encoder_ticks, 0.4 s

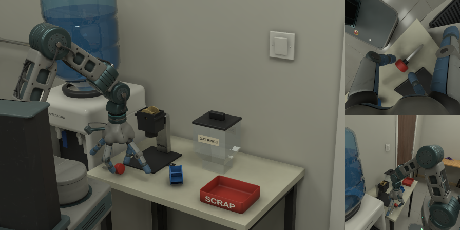R joints -73 106 21 120 -2 39 -16, 395 -12 817, 1 3 -100, 96 -27 0, 52, tips 0 -36 157, 120 0 142, 0 35 157, -119 0 142. Torso joints 535. Camera -1155 -788 1659, 87 33 -36, 34 -94 -4
1221,3249,2288,3415,2021,2495,1868,52,0,-36,157,120,0,142,0,35,157,-119,0,142,535

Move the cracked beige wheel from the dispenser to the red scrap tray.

1254,3235,2162,3372,2012,2665,1860,46,0,-33,157,123,0,138,0,33,157,-123,0,139,535
